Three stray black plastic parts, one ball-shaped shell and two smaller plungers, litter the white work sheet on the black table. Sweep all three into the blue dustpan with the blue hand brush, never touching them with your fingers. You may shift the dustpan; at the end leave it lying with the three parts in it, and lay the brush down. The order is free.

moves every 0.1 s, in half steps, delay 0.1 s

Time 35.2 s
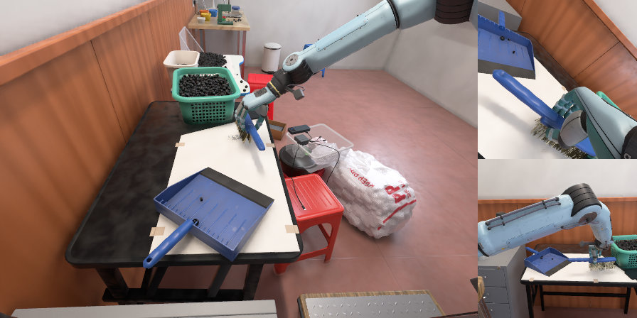C539 R512605420484599501404485476031t516521624i521566625m504567625r488567622l473563609e619504402

R502528498
R502524498
R500520498
hold
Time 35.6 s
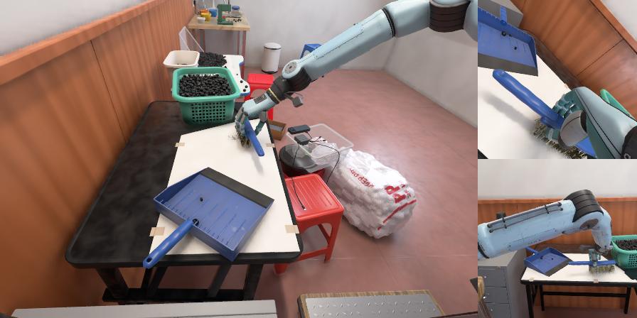C539 R512610420484599502404485476031t516521624i521566625m505567625r488567622l473563609e619508404

R500504498
hold
hold
hold
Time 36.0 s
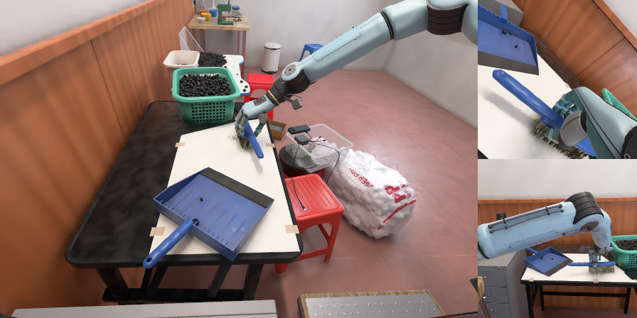C539 R512611420484599502404485476031t516521624i521566625m505566625r488567622l473563609e619509404

R502496498
hold
R502498498t500517496i499492498m500495498r500497499
Rt501500500i500499500m500499500r500499500
